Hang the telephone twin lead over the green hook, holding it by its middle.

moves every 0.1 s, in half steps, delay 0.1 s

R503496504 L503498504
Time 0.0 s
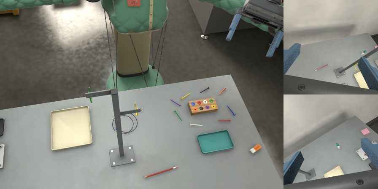C558 R374624404498552414402514510110e313695495 L579629370463553424407486535110e665692467

L500500502
L496512499500504498500
L486534493501508496500
L475558487502512491500
L464582481504518487500
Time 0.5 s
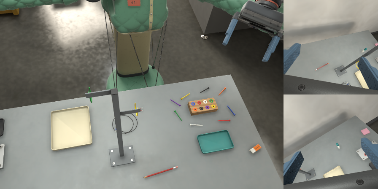C558 R374624404498552414402514510110e313695495 L577634368462554425409488539110e664694467

L453608479505524485500e485544485
L443632479507530484500e485554487
L433652483507534482500e483564487
L429664490507536482500e479572486
R501496506 L418684500507542484500e478582490
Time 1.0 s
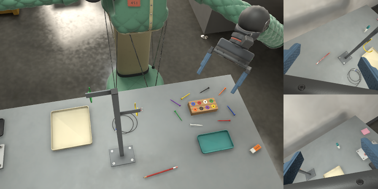C558 R374624404498552414402514510110e313695495 L561668362453564439420499560110e662706464

L417688512506544487500e476588494
L411696526506548489500e475590497
L410692540504548491500e473588499
L408692553503548495500e472588503
L409686567504546497500e471590508
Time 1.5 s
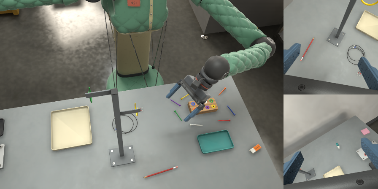C558 R374624404498552414402514510110e313695495 L538719368441573465452503588110e657727464

L415670576502544502500e471584510
L422656581503542504500e472580514
L429640583503538505500e472574514
L433622583501534506500e472566514
L440604579502530508500e474560513
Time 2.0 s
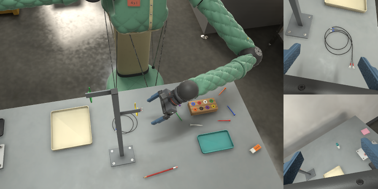C558 R374624404498552414402514510110e313695495 L516762388431572492488500599110e651749469

L452582569500524508500e478548512
L465564558499518506500
L474544546501514504500
L484526532501510504500
L493512516
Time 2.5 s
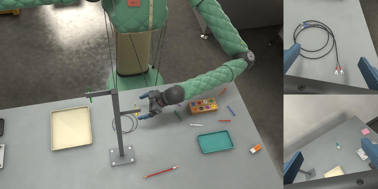C558 R374624404498552414402514510110e313695495 L505781403427568505507500600110e648761473

L499502506
hold
R503496504
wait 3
L503494504
hold
hold
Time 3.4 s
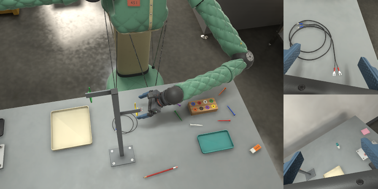C558 R374624404498552414402514510110e313694495 L505782404426567506508500600110e647762474

hold
L484514503500500500460
L466534503500500500460
L456548505500500500460
L460554502500500500460
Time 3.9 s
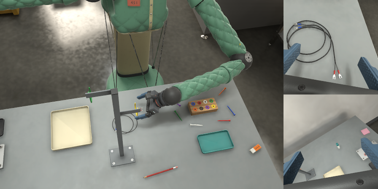C558 R374624404498552414402514510110e313694495 L501785405426567506508500600104e645764473

L472552503500500500460
L482544503500500500460
L494530501498500500470
L496520503
hold
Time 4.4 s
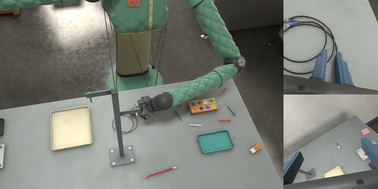C558 R374624404498552414402514510110e313694495 L494798405426567506508500600013e639770473

L500500502
hold
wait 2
L500500502
L500502502
L501504504
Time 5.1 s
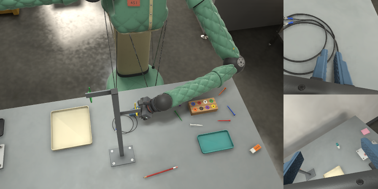C558 R374624404498552414402514510110e313694495 L494800405426567506508500600013e638771473

L502504502
L500498502
hold
hold
L502498502
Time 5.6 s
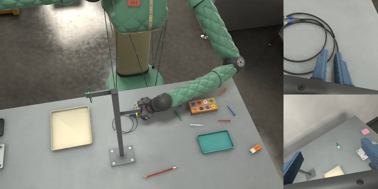C558 R374624404498552414402514510110e313694495 L494800405426567506508500600013e638772473

hold
hold
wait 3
L502498502500500500487
hold
hold
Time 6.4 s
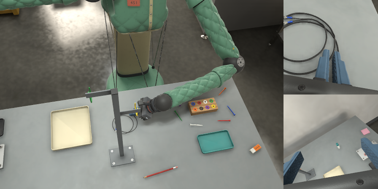C558 R374624404498552414402514510110e313694495 L494800405426567506508500600001e638772473

hold
L500490502
L500474502
L500454502
L500434502500498500500
L500418502500492500500
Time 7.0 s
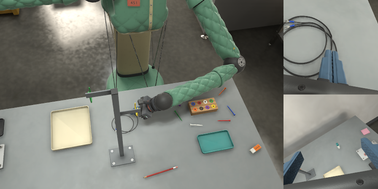C558 R374624404498552414402514510110e313694495 L494796405426567506508500600000e639770472

L500402500500484500500
L498392498500480500500
L500390498498480502500
L499388496498478502500
L497388496498478502500
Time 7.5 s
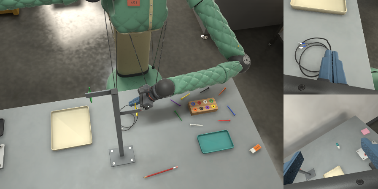C558 R374624404498552414402514510110e313694495 L493771404426567496495500600000e641761467

L497388496500478502500
L497390496500478502500
L497390495498478500500
L495392495498478500500
L495390495498478502500
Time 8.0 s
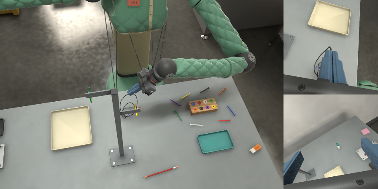C558 R374624404498552414402514510110e313694495 L492742402428566480474501597000e641749459

L495390495500478502500
L495390493500478502500e477436456
L493392493498478500500
L492388491498478500500
L490390490498478502500
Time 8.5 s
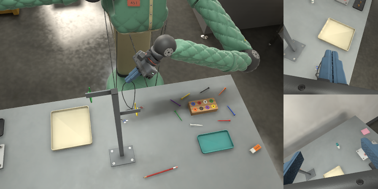C558 R374624404498552414402514511110e313694495 L491714400433565466455501589000e637733449

L487392488498478502500
L485392487498478500500
L482392481500478500500
L477396478500478500500
L472398473498478502500
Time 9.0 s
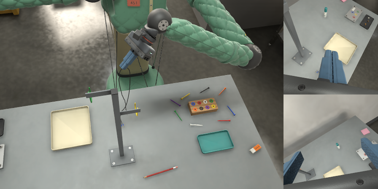C558 R374624404498552414402514511110e313694495 L486686395440565453438501579000e627713438

L465404466498478502500
L455416456498478500500
L443430448498478500500
L433450442498478502500
L428468435498478502500
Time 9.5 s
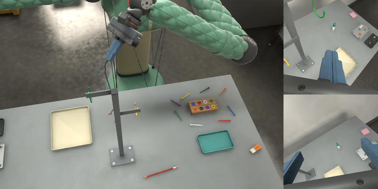C558 R374624404498552414402514511110e313694495 L475663384451564441424500565000e610692429

L432486436498478500500
L440496445498482500500
L453504456498488500500
L466504470
L480502483
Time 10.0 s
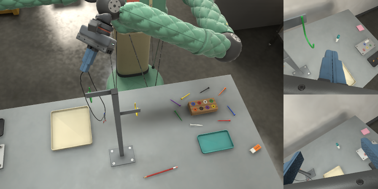C558 R374625404498552414402514511110e313693495 L458660368461564434414500551000e590683424

L495500493
hold
hold
hold
hold
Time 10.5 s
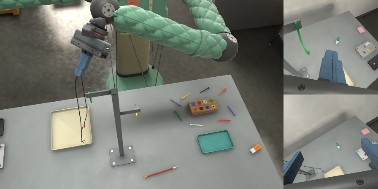C558 R374624404498552414402514511110e313693495 L455661366461563433414500551000e587683423

L501496504
hold
hold
hold
hold
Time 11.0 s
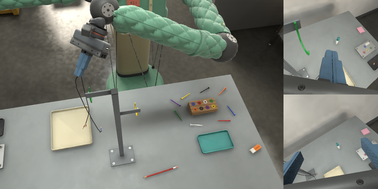C558 R374624404498552414402514510110e313693495 L455661366461563433414500551000e587683423

hold
hold
hold
hold
hold
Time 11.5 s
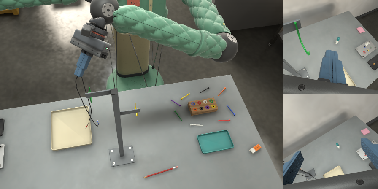C558 R374624404498552414402514510110e313693495 L455661366461563433414500551000e587683423

hold
hold
hold
hold
hold
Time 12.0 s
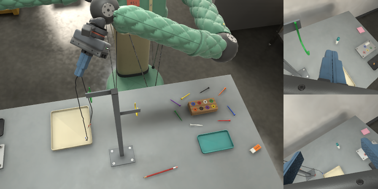C558 R374624404498552414402514510110e313693495 L455661366461563433414500551000e587683423

hold
hold
hold
hold
hold
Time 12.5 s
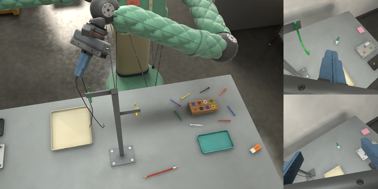C558 R374624404498552414402514510110e313693495 L455661366461563433414500551000e587683423

hold
hold
hold
hold
hold
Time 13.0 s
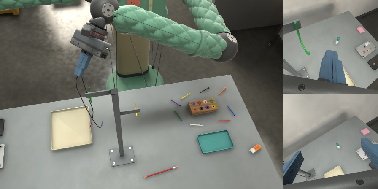C558 R374624404498552414402514510110e313693495 L455661366461563433414500551000e587683423

hold
hold
hold
hold
hold
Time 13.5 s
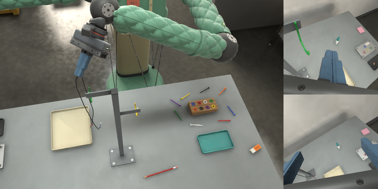C558 R374624404498552414402514510110e313693495 L455661366461563433414500551000e587683423

hold
hold
hold
hold
hold
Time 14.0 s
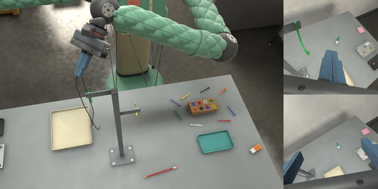C558 R374624404498552414402514510110e313693495 L455661366461563433414500551000e587683423

hold
hold
hold
hold
hold
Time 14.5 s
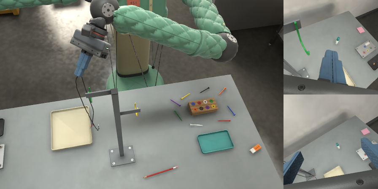C558 R374624404498552414402514510110e313693495 L455661366461563433414500551000e587683423

hold
hold
hold
hold
hold
hold
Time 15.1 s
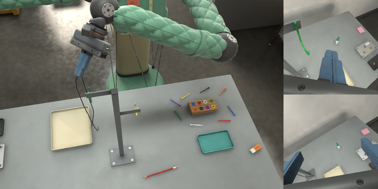C558 R374624404498552414402514510110e313693495 L455661366461563433414500551000e587683423

hold
hold
L513500493
L523504483
L531504473
L533502471
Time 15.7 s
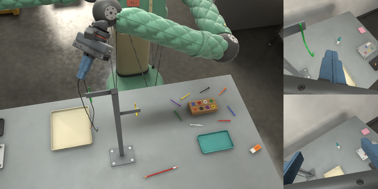C558 R374624404498552414402514510110e313693495 L458662363461563433414500551000e589684423

L533500473
L532502475
L532508477498500502500
L533516479
L531526484
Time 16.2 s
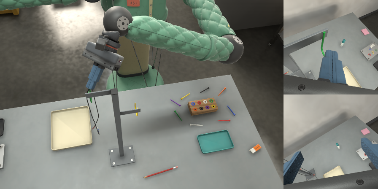C558 R374624404498552414402514510110e313694495 L466664355460563433414500551000e594686424

L525530491
L518530497
L513526502
L507522503
L505514503
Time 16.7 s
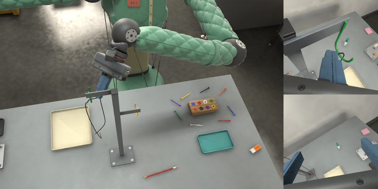C558 R374624404498552414402514510110e313694495 L471672353460563433414500551000e600693425

L503506504
hold
L503498504
hold
hold
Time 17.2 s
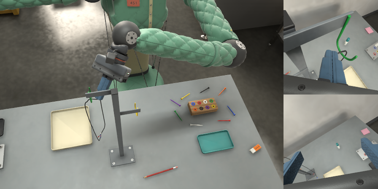C558 R374624404498552414402514510110e313694495 L471674353460563433414500551000e600694426

hold
hold
hold
hold
hold
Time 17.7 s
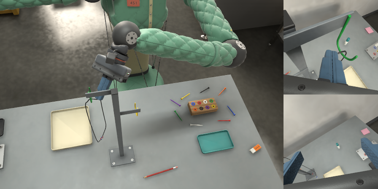C558 R374624404498552414402514510110e313694495 L471674353460563433414500551000e600694426

hold
hold
hold
hold
hold
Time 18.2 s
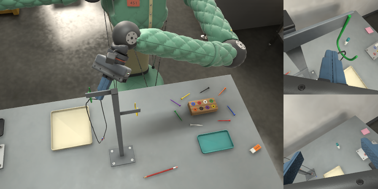C558 R374624404498552414402514510110e313694495 L471674353460563433414500551000e600694426

hold
hold
hold
hold
hold
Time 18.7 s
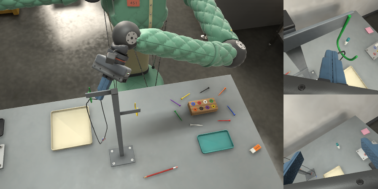C558 R374624404498552414402514510110e313694495 L471674353460563433414500551000e600694426

hold
hold
hold
hold
hold
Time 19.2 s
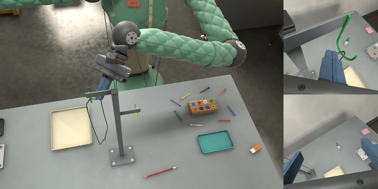C558 R374624404498552414402514510110e313694495 L471674353460563433414500551000e600694426

hold
hold
hold
hold
L503496504500500500530
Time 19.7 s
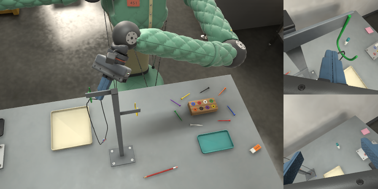C558 R374624404498552414402514510110e313694495 L471674353460563433414500551000e600694426

hold
hold
hold
hold
hold
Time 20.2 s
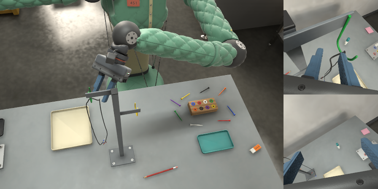C558 R374624404498552414402514510110e313694495 L471674353460563433414500551030e600694426

L504494507
L510484520
L516470540
L521458567
L519454588
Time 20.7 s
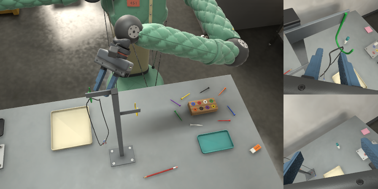C558 R374624404498552414402514510110e313694495 L473670358461563433414500551030e602693426

L512460600
L505468599
L499478586
L497486566
L497494535
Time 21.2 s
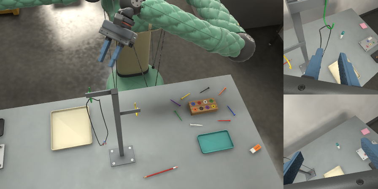C558 R374624404498552414402514510110e313694495 L475662381460562433414500551030e607687428

hold
L503498504
hold
hold
hold
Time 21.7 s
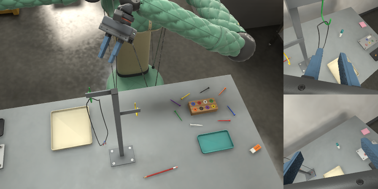C558 R374624404498552414402514510110e313694495 L475662383460563433414500551030e607687428

L501496506
L501496506
hold
hold
hold
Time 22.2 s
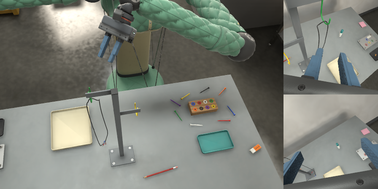C558 R374624404498552414402514510110e313694495 L474662384460563433414500551030e607686428

hold
hold
hold
hold
hold
